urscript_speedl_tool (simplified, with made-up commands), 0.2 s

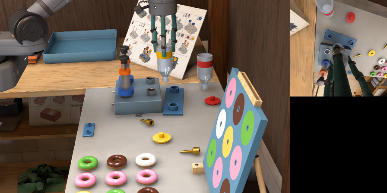R 44 566 1667, 0 100 0, 84 -1 -55, 56. Camera 764, -2 41 91, 100 4 0

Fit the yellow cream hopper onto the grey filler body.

speedl(in_tool([-0.199, -0.029, -0.077, 0.00, 0.00, 0.00]), a=5)
rq_move(148)
